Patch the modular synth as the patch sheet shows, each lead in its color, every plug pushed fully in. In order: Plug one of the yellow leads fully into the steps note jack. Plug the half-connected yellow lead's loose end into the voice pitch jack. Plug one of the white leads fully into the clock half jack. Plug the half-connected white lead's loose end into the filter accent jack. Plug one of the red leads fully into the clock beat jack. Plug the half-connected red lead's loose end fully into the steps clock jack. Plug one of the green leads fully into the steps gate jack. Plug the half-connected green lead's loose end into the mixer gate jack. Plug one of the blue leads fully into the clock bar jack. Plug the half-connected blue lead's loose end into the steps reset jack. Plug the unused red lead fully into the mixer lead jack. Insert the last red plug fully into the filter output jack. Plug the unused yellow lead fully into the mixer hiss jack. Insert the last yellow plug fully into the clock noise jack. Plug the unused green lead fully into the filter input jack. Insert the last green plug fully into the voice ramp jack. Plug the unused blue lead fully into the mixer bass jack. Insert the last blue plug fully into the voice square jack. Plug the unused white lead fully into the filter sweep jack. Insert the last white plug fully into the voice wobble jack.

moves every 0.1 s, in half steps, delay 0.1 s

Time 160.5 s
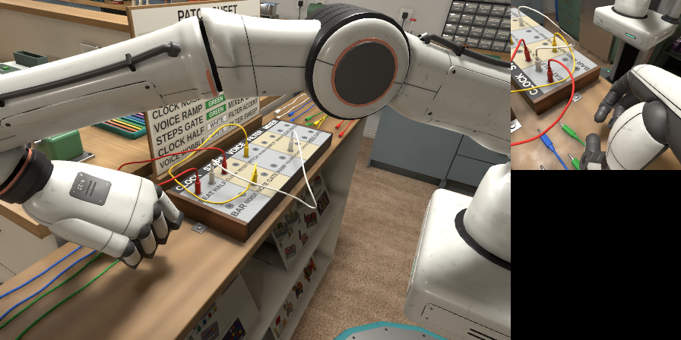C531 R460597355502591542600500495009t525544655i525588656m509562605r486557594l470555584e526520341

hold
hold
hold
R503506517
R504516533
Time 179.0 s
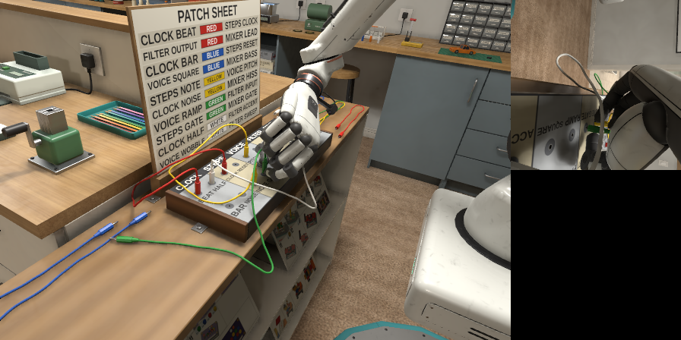C531 R510592404432571482526500403008t524546655i525589657m509561604r486557589l469557581e583468390

R496480496r500500503l500500502
R499490499499500501500m500501501l501500502
Rr500501502
Rl501499501
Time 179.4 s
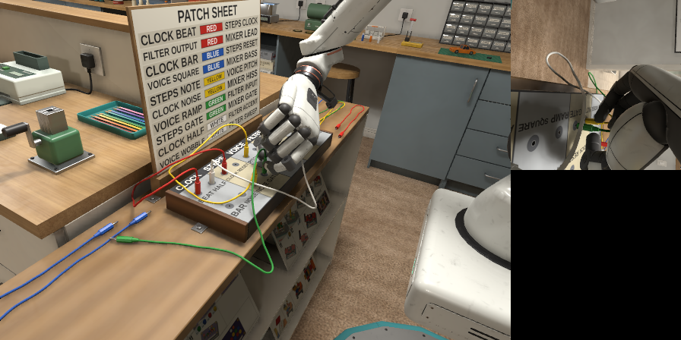C531 R509589403432571482526500403008t524546655i525588657m509562605r486557593l470557583e584467388

Rr500500501l500499501
Rt500505500i501495500l500499501
hold
Ri500495500
Rt500503500i500495500
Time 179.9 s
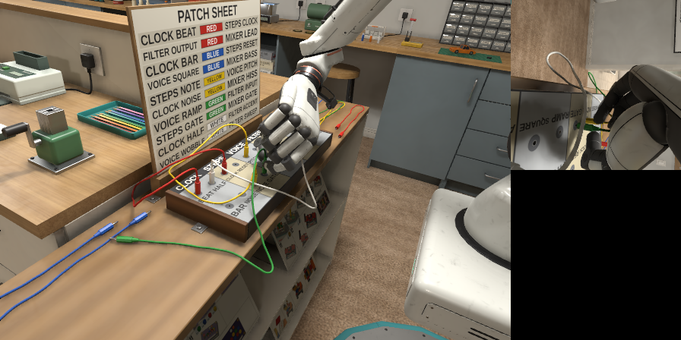C531 R509589403432571481526500403003t524549655i526585657m509562605r486557594l470555584e584467388

Ri500495500
Rt500503500i501494500
Rt500504500i501494500
Rt500500499i501494499
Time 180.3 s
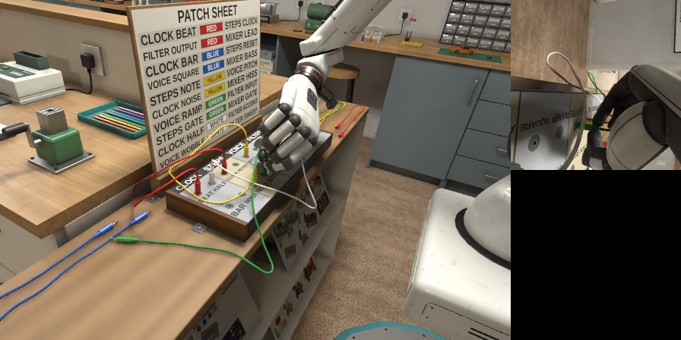C531 R509589403432571481526500403000t524552655i526579657m509562605r486557594l470555584e584467388

Rt501503498i501496497r500500499
Rt502509494i502491493m500500496r500500496l501501497
Rt502518491i503484490l501501496
Rt502519491i503483490m500500495r500500496
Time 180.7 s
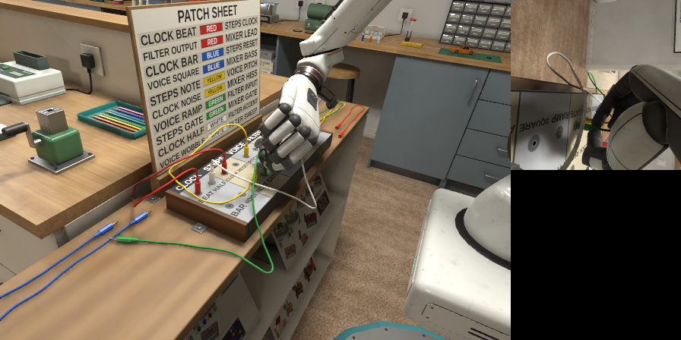C531 R509589403432571481526500403000t525553654i527577656m509562604r486557593l470556584e584467388

Rm500500495r500500496l501501496
Rr500500496
Rm500500496r500500496l501501497
Rm500500496r500501496l500501497
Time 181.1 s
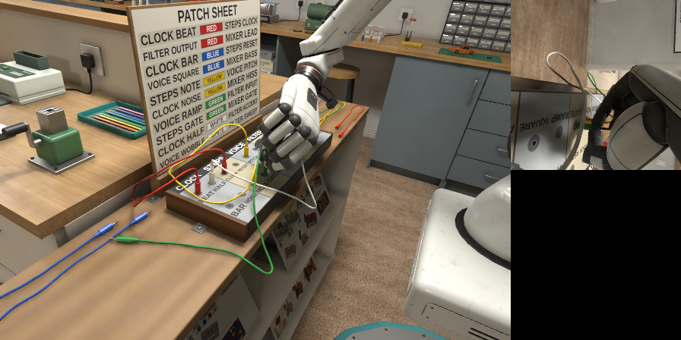C531 R509589403432571481526500403000t524554654i527577656m509562598r486557588l470557579e584467388

hold
Rm500500496r499501496l500501497
R501502501m500500496r499501496l500501497
R500506503
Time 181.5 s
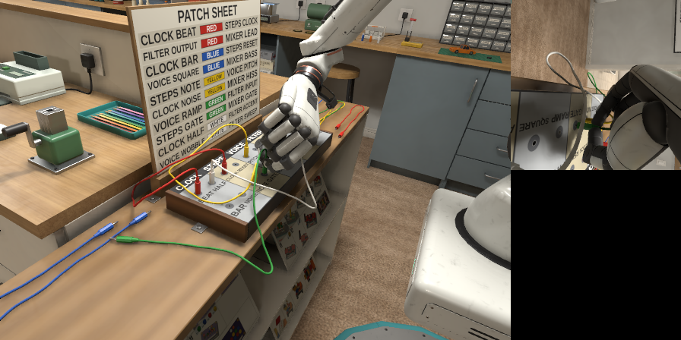C531 R509589403432571481526500403000t524554654i527577656m509562594r486558583l470558575e584467388

R501512501m500501497r500502498l500501498
R500516500
R500518500
R500514500m500501499r499502499
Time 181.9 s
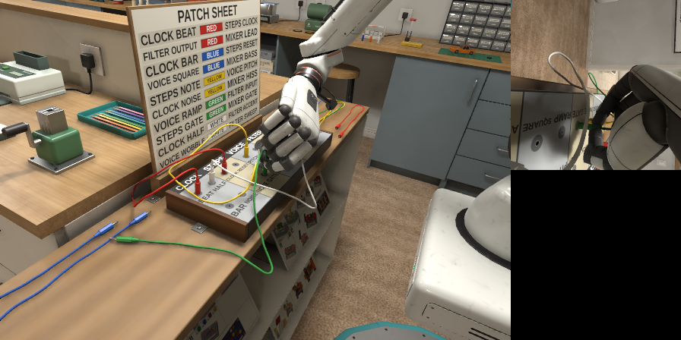C531 R509590403432571481526499403000t524555654i527577656m509563589r486559580l469560572e584467389

R501512501
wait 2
R500506500t503514493i503485492m500500502r500500501l501499501
R500500500t502505497i501495497m500499507r500497504l502497504
R501500501t501495501i499506500m500499508r500498507l501498506
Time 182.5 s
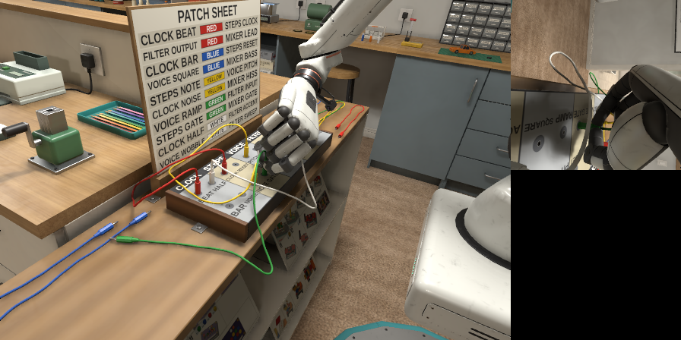C531 R508590403432571481526499403000t524555654i527577656m509564591r486560581l469559573e584467389

Rt500491502i498511501m500497512r500498512l501498507
Rt500490502i498511501m500497507r500499509l500499505
Rt500494500m500498506r500499506
Ri499501500m500500503r500500503l500500502
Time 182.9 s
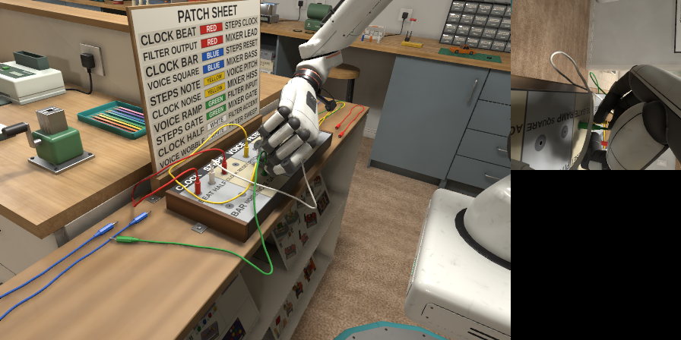C531 R509590404432571481526499403007t524546656i525588657m509560602r486557592l470556580e584467389

Rt500501499i500499500l500500502
R503496500m500501502l500500502
R511484500501502501500m500501502l500500502
R521468502504506504500
R524448502508506506500l501499501
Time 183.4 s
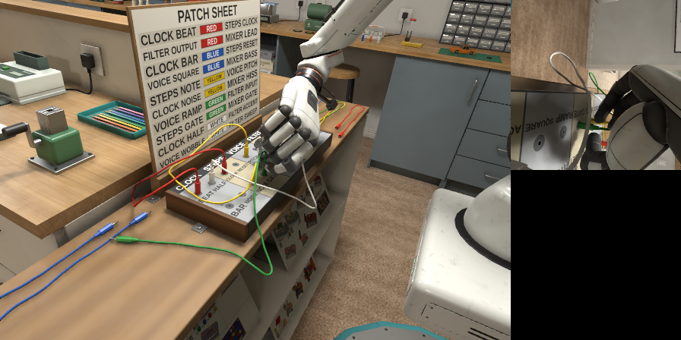C531 R510588404431570483525501403007t524546654i525588657m509561605r486557594l469556583e587465386

R521436502511508506500l501499501
R511436495510516502500
R502446484506524497500
R489468480500530492500
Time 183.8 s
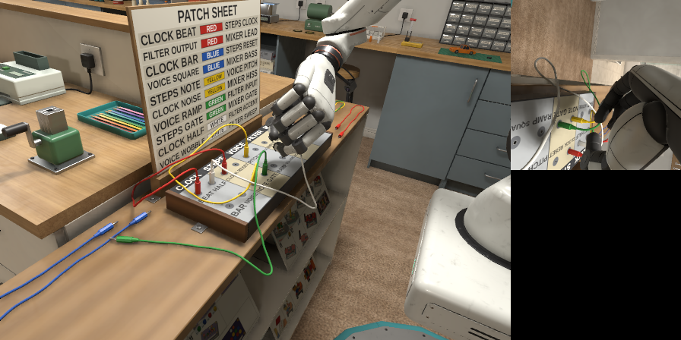C531 R513576405428569494516508402007t524546654i525588657m509561605r486557594l470555584e595459375

R483488480495532489500
R481496480492534489500
R479496478492534489500
R479494478490534490500
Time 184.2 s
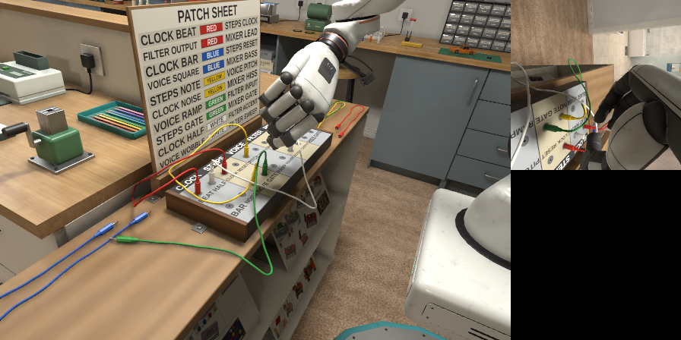C531 R510573401436576511489505401007t524546654i525588657m509561605r486557594l470555584e603456362

R478496480489534491500
R479496481489534491500
R479496481487532493500
R478496480487532496500
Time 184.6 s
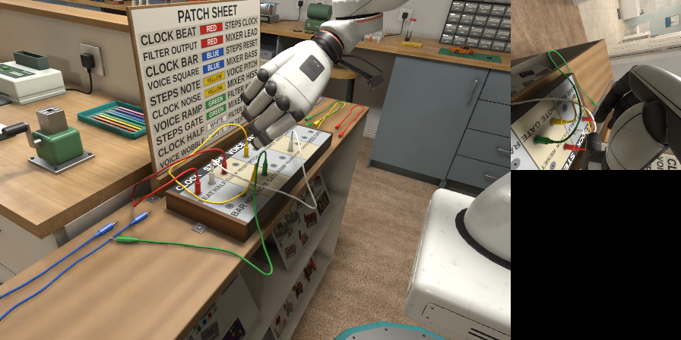C531 R505572397447582521463500407007t524546654i525588657m509561605r486557594l470555584e607456357

R478496480487534496500
R479496481486534494500
R479496481485534495500
R478496483486534497500
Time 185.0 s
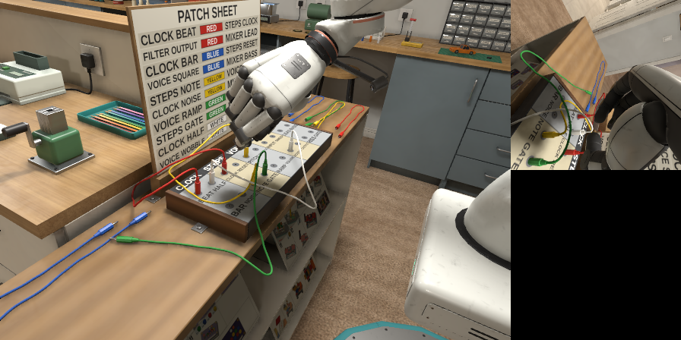C531 R501572393456587524443494418007t524546654i525588657m509561605r486557594l470555584e609455354

R478496483486532497500
R478496483483532497500
R479496484484532498500
R481496483484532498500
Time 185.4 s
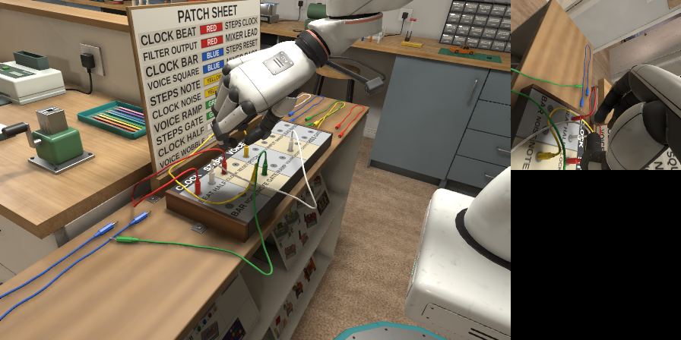C531 R497572389467591524423489437007t524546654i525588657m509561605r486557594l470555584e611455353

R481496483483532500500
R479498484483534500500
R478498485483534500500
R480498485484532501500
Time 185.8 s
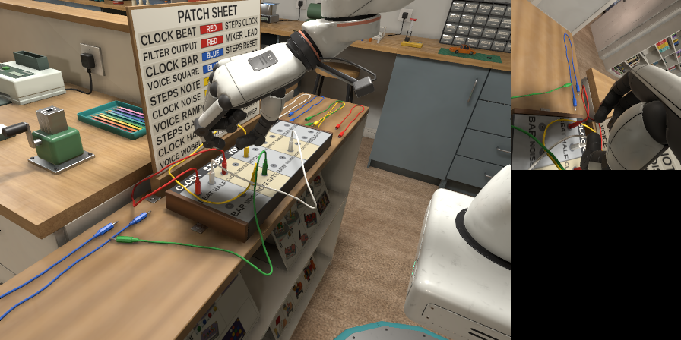C531 R493572386475595520409484461007t524546654i525588657m509561605r486557594l470555584e613455352

R480498485484532501500
R480496485483532503500
R480496485483532503500
R483496486483532503500
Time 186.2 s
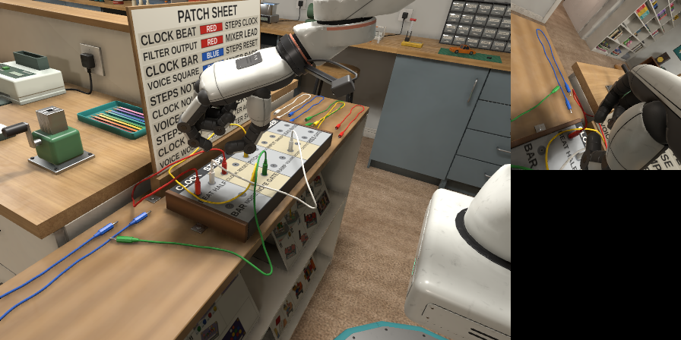C531 R488572382479597514403481487007t524546654i525588657m509561605r486557594l470555584e612455353

R483496486483532503500
R480496485483532503500
R480494485484532504500
R483494486484532504500
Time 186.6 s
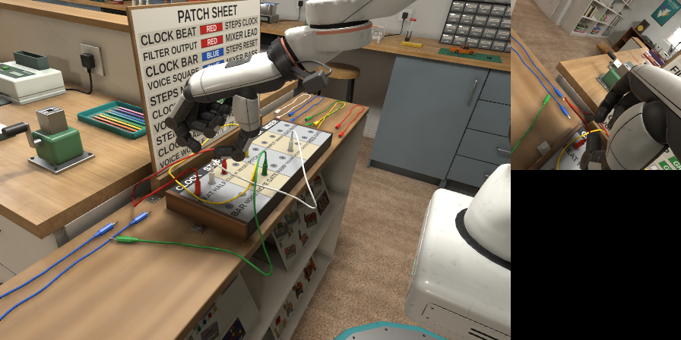C531 R484572378480598506403480515007t524546654i525588657m509561605r486557594l470555584e611455353

R485496484484532504500
R483498486484532504500
R483500486484534504500
R483504486486534503500
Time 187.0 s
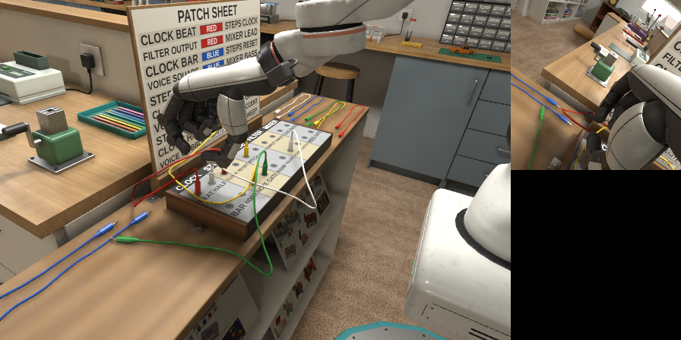C531 R480572374479598498411481542007t524546654i525588657m509561605r486557594l470555584e608455354

R483506486486532503500
R483508486486532505500
R482510484486534505500
R483514483487534504500
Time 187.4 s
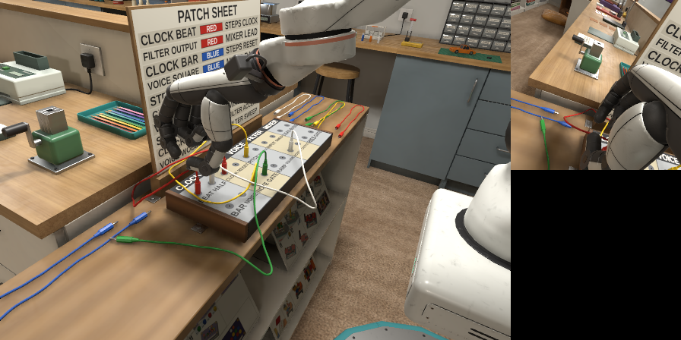C531 R476573371475597493426485565007t524546654i525588657m509561605r486557594l470555584e603456354

R483514483489534505500
R485514484489534505500
R483514483490534507500
R485514484490534507500
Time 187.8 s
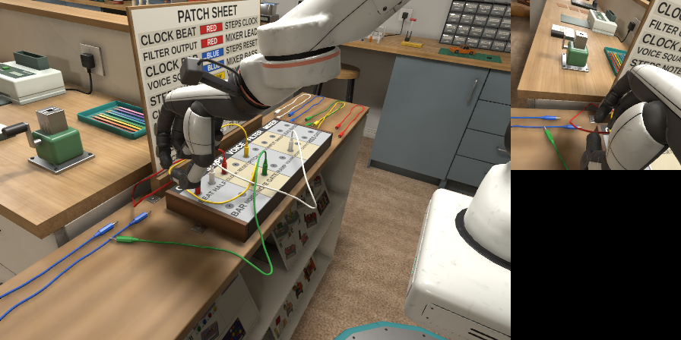C531 R471576367469595492447490584007t524546654i525588657m509561605r486557594l470555584e594457353

R483514483490534507500
R485514481493534507500
R486514483494534508500
R486514483493534510500
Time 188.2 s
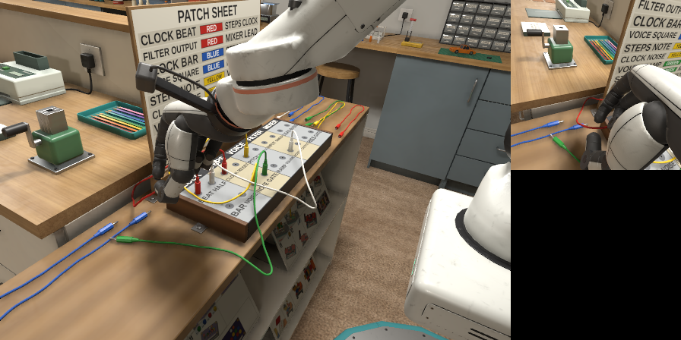C531 R467580363461592495472493596007t524546654i525588657m509561605r486557594l470555584e585459349

R485520481494534508500
R486540483497530506500
R488560487499524501500
R492562494501514496500
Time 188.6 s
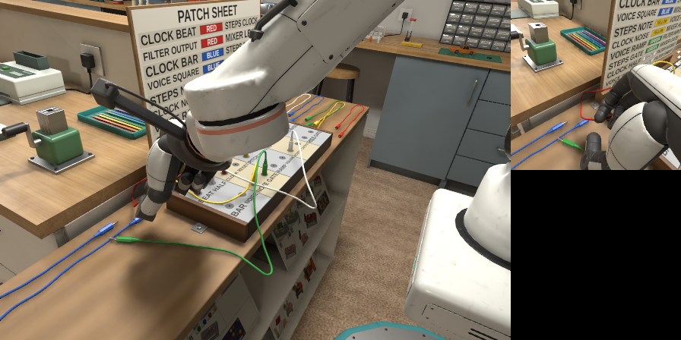C531 R463587359455589504500496600007t524546654i525588657m509561605r486557594l470555584e569466343

R497550497503506494500
R501524499
hold
R501496501
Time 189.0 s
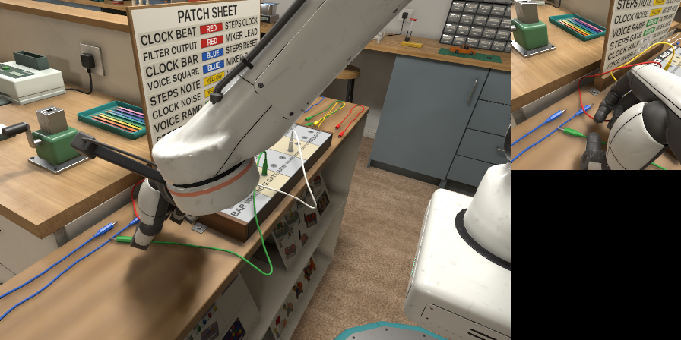C531 R462596359458590507506494600007t524546654i525588657m509561605r486557594l470555584e563470341

hold
hold
hold
R487508504499496501500
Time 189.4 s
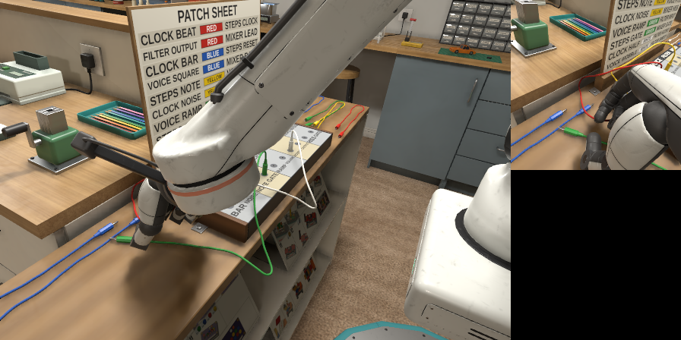C531 R462596359458590507505495600007t524546654i525588657m509561605r486557594l470555584e564470341

R473516507499494501500
R469522508500494503500
R473522507500494503500
R480520505
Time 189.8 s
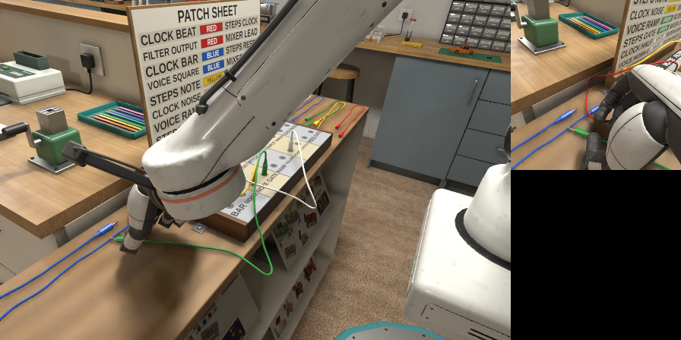C531 R456600360457590505501495600007t524546654i525588657m509561605r486557594l470555584e560472341

R490520504500498500500
R494520503501498499500
R497518500
R500510500500500500500m499501500
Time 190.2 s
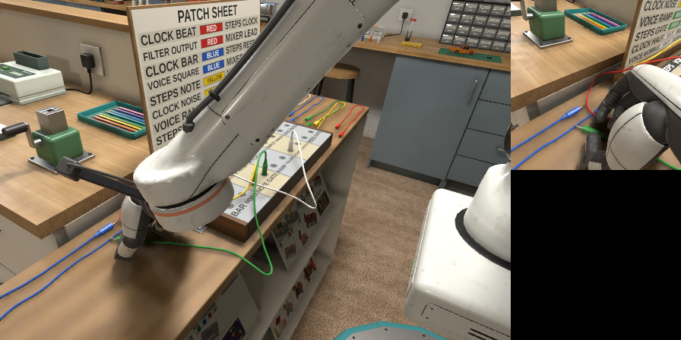C531 R453605360457590505499495600007t524546654i525588657m509561605r486557594l470555584e555475341

hold
hold
hold
hold
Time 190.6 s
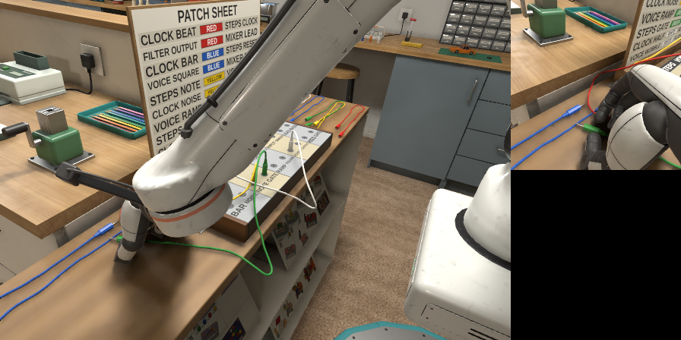C531 R453606360458590504499495600008t524546654i525588657m508562605r486557594l470555584e554476341

hold
Rt500504500i500495500
hold
R503500500t500504500i500494500
Rt500503500i501494499
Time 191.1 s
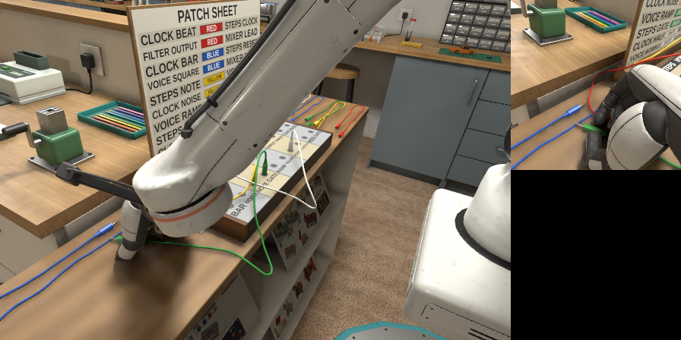C531 R453606360457590504499495600003t524549654i525585657m508562605r486557594l470555584e554476341

Ri501494499
Rt500503500i501494499
Rt500503500i500495500
Rt500504500i500495500
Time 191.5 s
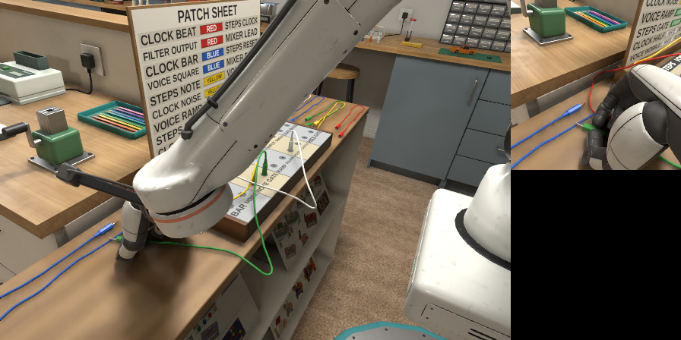C531 R453606360457590504499495600000t524553655i526578657m508562605r486557594l470555584e554476341

Rt500499500i500499500
Rt501503498i501496498m500500498r500500498l500500499
Rt501504498i501495497m500500495r500500496l501500496
Rr500500496
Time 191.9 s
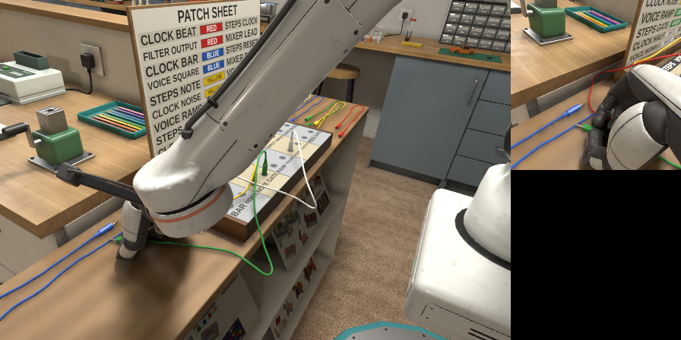C531 R453606360458590504499495600000t524553655i526578657m509562604r486557593l470555584e554476341

R500496500m500500495r500500496l501501496
R500490500m500500496r500500496l501501496
R503486500m500500496r500500496
R504482501m500500496r500501496l500501497
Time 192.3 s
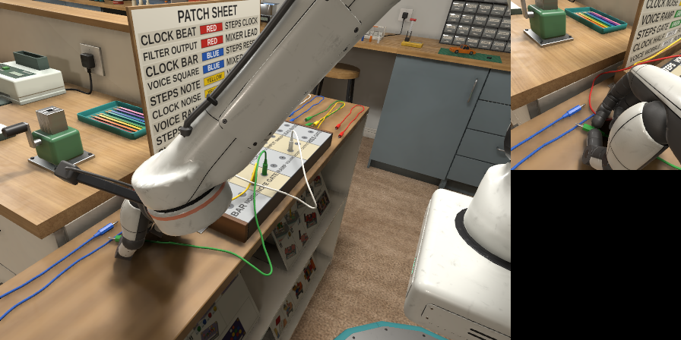C531 R453605360457590504499495600000t524553655i526578657m509562598r486557588l470556578e555476341

R507480502m500500496r500501496l500501497
R510476502
R511476500m500501497r499501497l500501498
R511480500
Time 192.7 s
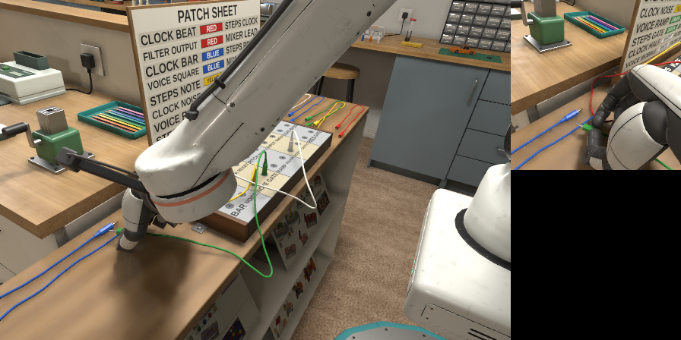C531 R454601360457590504499495600000t524553655i526578657m509562593r486558584l470557575e557474341

R510486502
Rr500502499
hold
hold
R504470501499494501500t501507497i501493497
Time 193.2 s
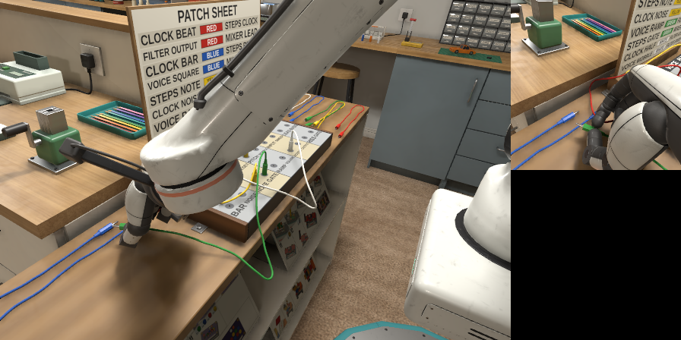C531 R456599360457590504499495600000t524553655i526578657m509563592r486560582l469558574e560472342

R506440503497486503500t501510495i502491495m500500499r500501499
R508412503497478506500i502490495m500501498l500501499
R513404504500472506500r500501498
R521406513503468506500l500501499
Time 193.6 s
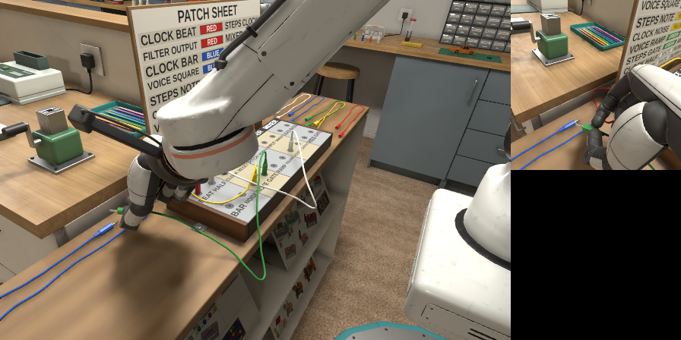C531 R456588360455589499490496599000t524553655i526577657m509563591r486560581l469558574e569466345

R528422523503464503500m500500499
R535442530506464500500
R540458536509464497500
R545468540513464496500
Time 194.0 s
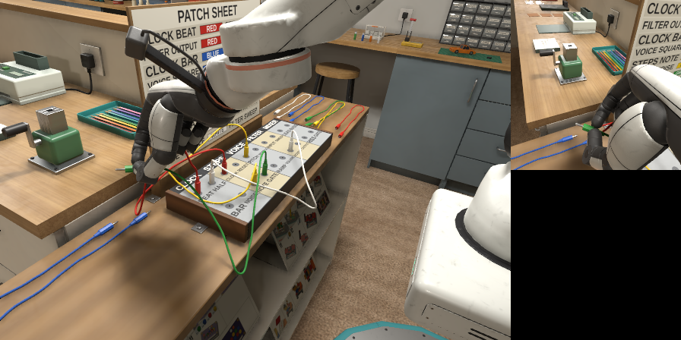C531 R461571364455589489464493593000t524553655i526577657m509564589r486561580l469559573e590458351

R545470540514466497500
R547470540514466497500
R546472539516468499500
R543476542516470499500
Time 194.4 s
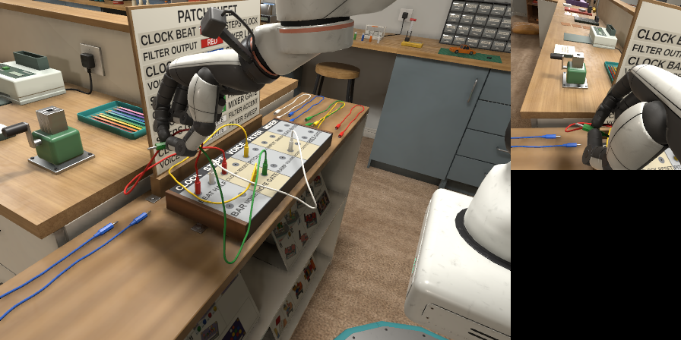C531 R471564372461591487439486578000t524553655i526577657m509564589r486561580l469559573e606455354

R543482545517470497500
R540490545520468498500
R537494545520470498500
R534498547520470495500
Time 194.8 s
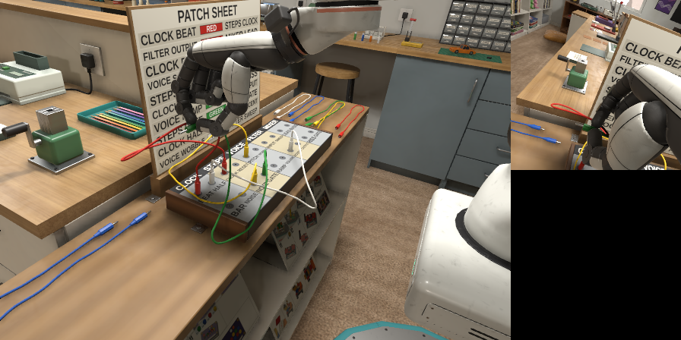C531 R481560382465593490422477558000t524553655i526577657m509564589r486561580l469559573e617456352

R533498549521470496500
R532502547520470495500
R529500550521470496500
R526502550521470496500
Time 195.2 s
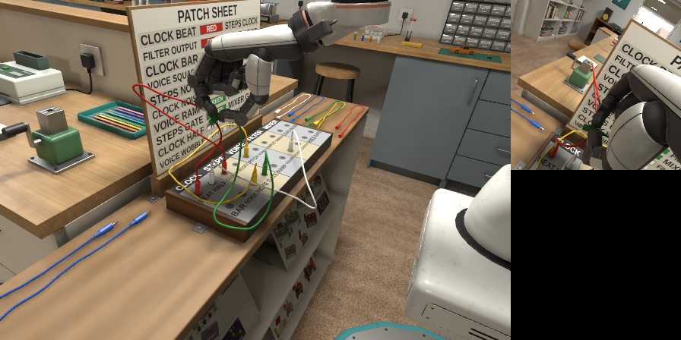C531 R488560392470595497410472534000t524553655i526577657m509564589r486561580l469559573e619456349

R526500550521470496500
R527500549520470498500
R529502547520470498500
R530500549520470498500
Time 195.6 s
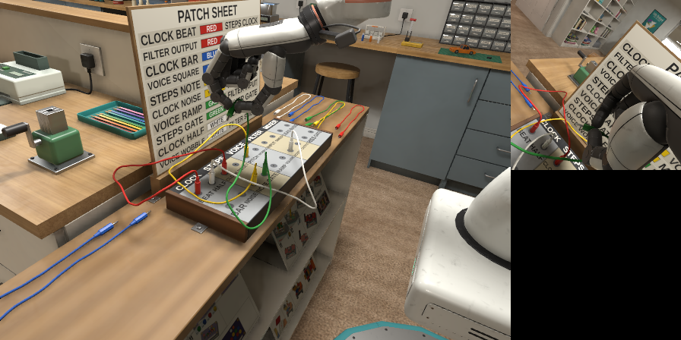C531 R495560405471595507404471503000t524553655i526577657m509564589r486561580l469559573e615456350

R530500546517470497500
R533502543518468499500
R535502542518468499500
R536502540518470499500
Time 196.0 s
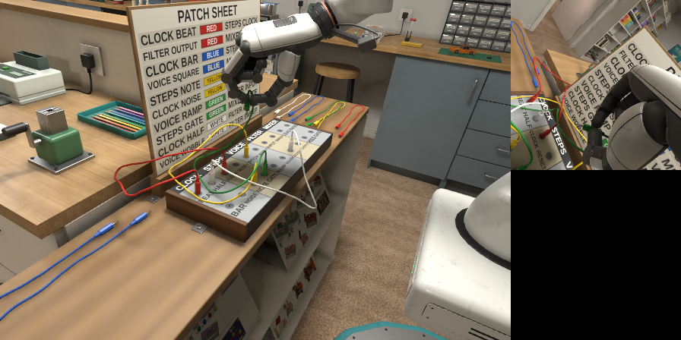C531 R501560414469594513406472478000t524553655i526577657m509564589r486561580l469559573e611455353

R536502543518468499500
R536502540517468500500
R535502539517468500500
R533500540517468500500
